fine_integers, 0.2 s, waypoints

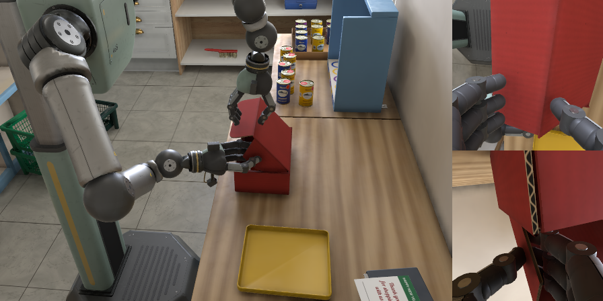R 493 -109 922, 95 30 -9, -30 95 4, 0, tips 0 -9 144, 23 4 147, 0 5 146, -23 6 147. L 475 -48 1012, -14 0 -99, 99 -2 -14, 46, tips 0 33 145, 23 -31 146, 0 -31 147, -23 -31 147. Base. Camera 573 -1073 1642, -13 80 -58, 99 13 -5
49258,-10895,92168,-2222,16550,2665,0,0,-936,14377,2303,406,14680,0,512,14640,-2303,574,14676,47485,-4816,101230,-21690,-21222,1545,4626,0,3305,14472,2303,-3062,14633,0,-3091,14670,-2303,-3109,14651,0,0,0

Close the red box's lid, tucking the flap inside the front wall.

49239,-10920,92176,-2222,16535,2683,54,0,1371,13077,2303,-1151,13896,0,-966,13852,-2303,-1423,13578,47329,-5654,99849,-21679,-21200,1716,4662,0,3312,14472,2303,-3001,14661,0,-3126,14660,-2303,-3118,14647,16,9,-2
